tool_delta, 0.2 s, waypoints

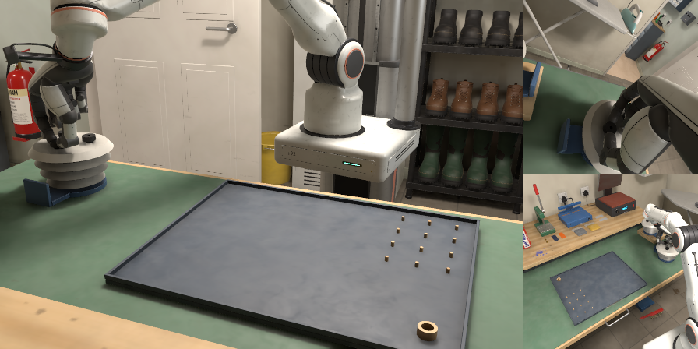R -395 339 1019, 2 100 1, -64 0 77, 8, tips 21 45 155, 27 85 157, 9 63 99, -14 58 88, -30 58 79. Base. Camera 1263, 0 36 93, 100 0 0

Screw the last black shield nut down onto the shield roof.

R500500500500500500492t506503499i499498499m500500500r500500500l500500500 B500500500
